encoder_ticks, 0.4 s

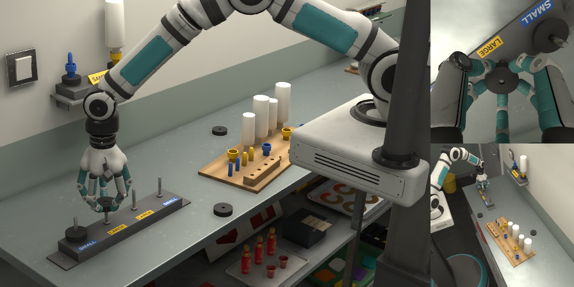R joints -41 55 80 0 44 40, 532 411 91, -1 0 -100, 100 1 -1, 41, tips 0 -29 146, 26 -8 146, 17 23 146, -16 23 146, -28 -9 146. Torso joints 820. Base. Camera -490 1265 865, 57 -70 -42, -76 -64 4
1583,2676,2962,2054,2554,2505,41,0,-29,146,26,-8,146,17,23,146,-16,23,146,-28,-9,146,820,0,0,2048

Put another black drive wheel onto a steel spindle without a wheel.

1584,2689,2959,2054,2544,2504,26,0,-9,136,0,-2,131,-4,0,128,1,0,131,-1,3,130,820,0,0,2048
